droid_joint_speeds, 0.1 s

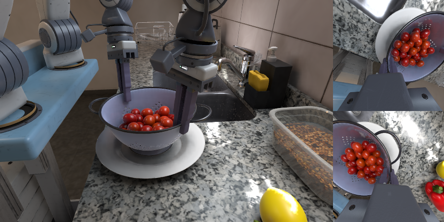R joints 8 21 113 5 53 -52, 633 -218 277, -11 8 -99, 65 -75 -13, 8. L joints -39 8 135 24 29 57, 507 -60 275, 2 -27 -96, 62 -75 22, 6. Torso joints 728. Camera 582 -571 506, 6 88 -48, 100 -7 -2

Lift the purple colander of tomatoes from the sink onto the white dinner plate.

[0.00, 0.04, 0.01, 0.00, -0.04, -0.01, 1.00, 0.00, 0.05, 0.01, 0.05, -0.06, -0.06, 1.00, 0.000]
